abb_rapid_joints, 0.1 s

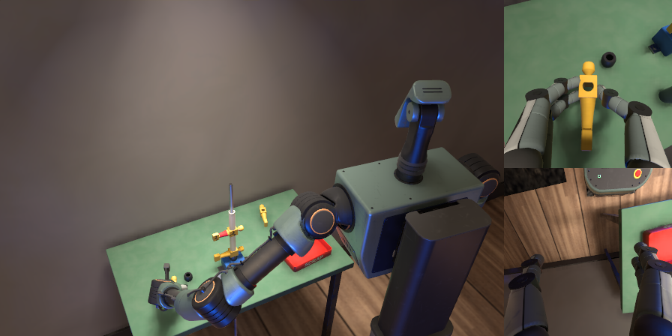R joints 0 -9 114 -10 -114 -94, 401 -201 154, 0 0 -100, 0 100 0, 126, tips 0 -75 146, 12 74 147, -12 74 147. L joints -24 56 68 120 -32 9, 395 583 63, 63 -19 -75, -31 -95 -2, 17, tips 0 17 144, 12 -18 147, -12 -17 146. Torso joints 735. Base. Camera -681 652 1422, 74 -25 -62, -32 -95 0
T_ROB_R: MoveAbsJ [0.0,-9.2,114.1,-10.0,-113.8,-94.1], vmax, fine, tool0;
T_ROB_R: g_MoveTo 126.1;
T_ROB_R: Set_thumb [0.0,-74.9,145.6];
T_ROB_R: Set_index [11.5,73.6,146.7];
T_ROB_R: Set_middle [-11.5,73.6,146.7];
T_ROB_L: MoveAbsJ [-24.4,56.2,67.8,120.4,-31.8,8.6], vmax, fine, tool0;
T_ROB_L: g_MoveTo 17.4;
T_ROB_L: Set_thumb [0.0,17.2,144.2];
T_ROB_L: Set_index [11.5,-17.5,146.6];
T_ROB_L: Set_middle [-11.5,-17.0,146.0];
Set_torso [735.4];
Set_base [0.0,0.0,0.0];

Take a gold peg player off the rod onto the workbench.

T_ROB_R: MoveAbsJ [0.0,-9.2,114.0,-10.0,-113.8,-94.1], vmax, fine, tool0;
T_ROB_L: MoveAbsJ [-23.7,53.7,65.3,119.9,-30.7,7.6], vmax, fine, tool0;
T_ROB_L: g_MoveTo 2.4;
T_ROB_L: Set_thumb [0.0,-18.9,122.2];
T_ROB_L: Set_index [11.5,15.6,129.6];
T_ROB_L: Set_middle [-11.5,12.2,131.7];
